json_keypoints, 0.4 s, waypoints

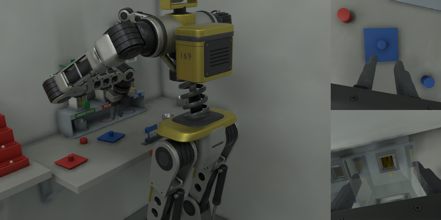R 613 -186 291, 17 2 -98, 10 -99 0, 90. L 366 59 113, 36 1 -93, 4 -100 0, 30. Base. Camera -812 870 610, 70 -64 -32, -69 -73 -4
{"right": {"points": [592.8, -188.6, 409.5, 607.9, -131.8, 291.3, 618.9, -240.9, 291.2]}, "left": {"points": [323.2, 58.1, 225.1, 367.2, 34.2, 113.2, 365.0, 84.5, 112.9]}, "base": [0.0, 0.0, 0.000]}

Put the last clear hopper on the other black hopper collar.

{"right": {"points": [593.3, -188.9, 397.7, 608.8, -135.1, 279.6, 619.3, -238.3, 279.5]}, "left": {"points": [323.1, 58.1, 225.2, 367.1, 34.3, 113.3, 364.9, 84.6, 113.0]}}
